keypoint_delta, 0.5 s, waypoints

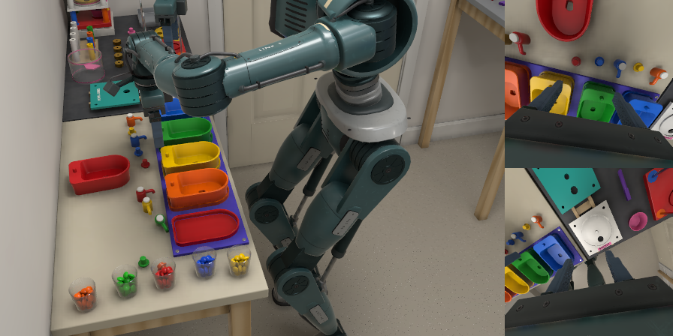R -209 632 1305, 0 100 1, 7 -1 100, 60. L -224 727 1042, 0 100 0, -25 0 97, 93. Base. Camera 801, 0 63 78, 100 0 0

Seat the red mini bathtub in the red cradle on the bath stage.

R500500500 L380502401496499501504500503 B500500500
